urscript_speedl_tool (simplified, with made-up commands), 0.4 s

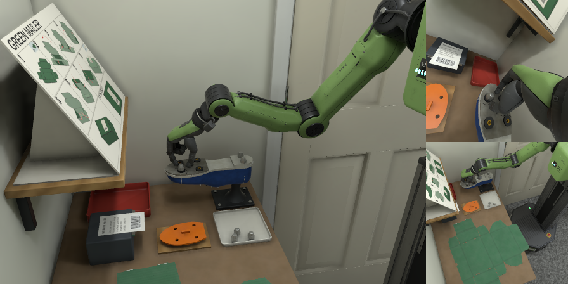R -89 554 932, 0 100 2, -96 0 28, 12, tips 16 27 124, 15 66 126, 7 43 74, -10 40 66. Base. Camera 1494, 0 46 89, 100 0 0

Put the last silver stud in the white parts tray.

speedl(in_tool([0.024, -0.002, 0.004, -0.01, 0.02, -0.03]), a=5)
rq_move(225)
set_thumb([0.005, 0.002, -0.001])
set_index([0.000, 0.000, 0.000])
set_middle([0.000, 0.000, 0.000])
set_ring([0.000, 0.000, 0.000])
set_base([0.000, 0.000, 0.000])
